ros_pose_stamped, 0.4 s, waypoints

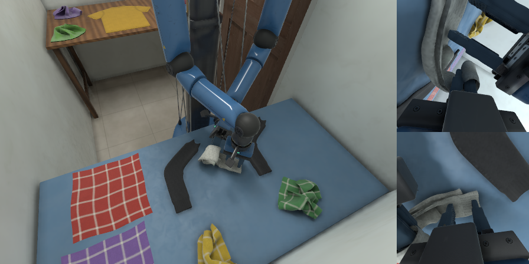R 441 -97 780, 0 0 -100, 66 75 0, 36. L 394 -172 817, 71 -68 -21, 36 10 93, 6. Base. Camera 718 -380 1444, -55 25 -79, 39 92 2
right_pose: {position: {x: 0.4409, y: -0.0967, z: 0.7798}, orientation: {x: -0.354, y: -0.935, z: 0.002, w: 0.002}}
right_gripper: {position: 0.0360}
left_pose: {position: {x: 0.3943, y: -0.1721, z: 0.8174}, orientation: {x: 0.655, y: 0.416, z: 0.150, w: 0.612}}
left_gripper: {position: 0.0065}
base: {forward: 0.0000, left: 0.0000, turn_left: 0.000}

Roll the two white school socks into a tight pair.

right_pose: {position: {x: 0.4366, y: -0.1026, z: 0.7723}, orientation: {x: -0.350, y: -0.937, z: 0.000, w: -0.002}}
left_gripper: {position: 0.0004}
base: {forward: 0.0000, left: -0.0001, turn_left: -0.001}
